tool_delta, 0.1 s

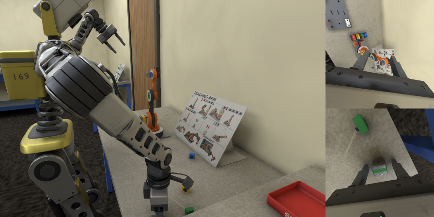R -15 485 457, 0 100 0, 3 0 -100, 65. L -257 -22 1162, 59 77 25, 80 -61 -1, 60. Base. Camera 1242, 0 29 96, 100 1 0

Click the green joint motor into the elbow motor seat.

R500500500500500500460 L500500500 B500500500
